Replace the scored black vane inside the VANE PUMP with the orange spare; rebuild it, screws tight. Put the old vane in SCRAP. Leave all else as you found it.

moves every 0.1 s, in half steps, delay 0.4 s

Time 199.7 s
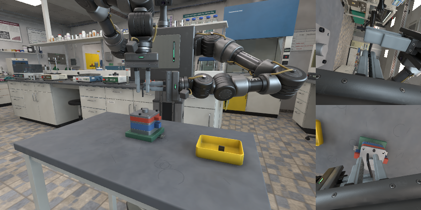C513 R485523390500600500400500502022e434432419 L484518401400500501500400500005e617516400

hold
hold
L500500500500500500520
hold
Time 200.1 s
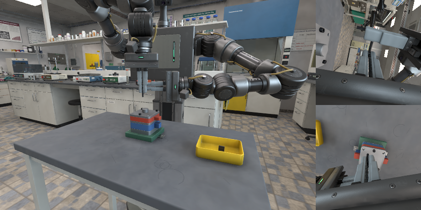C513 R485523389500600500400500502004e434432419 L484518401400500501500400500005e617516400

hold
hold
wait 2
L516500499
L537500498
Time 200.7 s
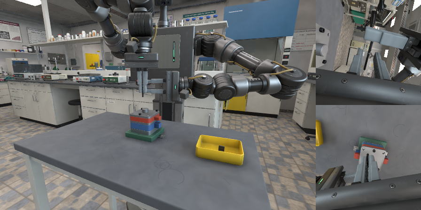C513 R485523389500600500400500502004e434432419 L484518401400500501500400500025e617516400

L569500491
R500502503 L596500484
R496516510 L615498478
R491534517 L622498476
R483558525500504500500 L616500476
